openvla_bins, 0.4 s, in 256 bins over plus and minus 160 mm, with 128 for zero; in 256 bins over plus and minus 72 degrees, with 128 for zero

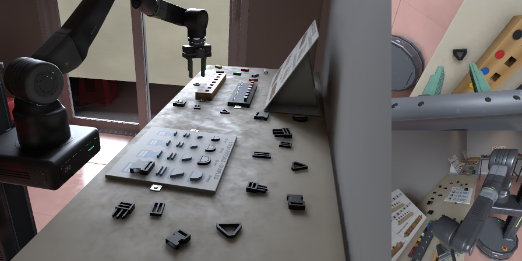R 5 -236 1511, 0 92 40, 92 -16 35, 44. Base. Camera 457, 0 -91 -41

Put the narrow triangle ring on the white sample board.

128 135 148 128 131 130 103 128 128 128
